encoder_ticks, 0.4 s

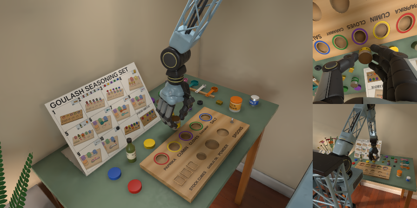R joints 12 39 12 115 -17 27 -64, 649 -26 98, 0 0 -100, 24 97 0, 38, tips 0 -30 176, 30 23 177, 0 31 178, -30 23 177. Torso joints 645. Camera 166 518 686, 60 -55 -58, -70 -72 -5
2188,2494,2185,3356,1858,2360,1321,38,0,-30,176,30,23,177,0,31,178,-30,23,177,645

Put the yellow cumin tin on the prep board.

2109,2455,2172,3435,1873,2318,1414,23,0,-31,176,30,25,178,0,26,177,-30,25,178,645
